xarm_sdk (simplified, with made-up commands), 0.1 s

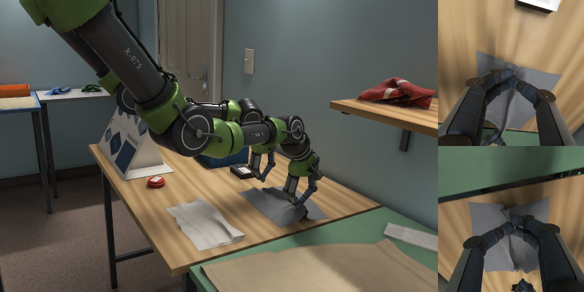R 708 -105 52, 0 0 -100, -99 10 0, 0, tips 0 -4 141, 12 8 144, -12 8 144. L 715 91 56, 0 0 -100, 100 7 0, 0, tips 0 2 143, 12 -6 146, -12 -6 146. Base. Camera 22 -824 537, 47 82 -32, 87 -49 3
right.set_servo_cartesian([707.6, -104.6, 52.4, 179.9, 0.3, -95.8])
right.set_gripper_position(0)
right.move_thumb(0.0, -3.8, 141.0)
right.move_index(11.5, 8.3, 144.3)
right.move_middle(-11.5, 7.6, 144.1)
left.set_servo_cartesian([714.9, 91.4, 55.8, 179.9, 0.2, 94.1])
left.set_gripper_position(0)
left.move_thumb(0.0, 2.4, 143.0)
left.move_index(11.5, -5.8, 145.8)
left.move_middle(-11.5, -5.5, 145.8)
base.move(0.0, 0.0, 0.0)

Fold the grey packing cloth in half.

right.set_servo_cartesian([707.4, -104.7, 52.3, 180.0, 0.3, -95.8])
right.move_thumb(0.0, 10.2, 133.0)
right.move_index(11.5, -4.7, 138.3)
right.move_middle(-11.5, -5.3, 138.1)
left.set_servo_cartesian([715.8, 90.7, 56.1, 179.9, 0.2, 94.1])
left.set_gripper_position(1)
left.move_thumb(0.0, 4.4, 144.0)
left.move_index(11.5, -6.4, 145.8)
left.move_middle(-11.5, -5.3, 145.4)
base.move(0.2, 0.1, 0.0)
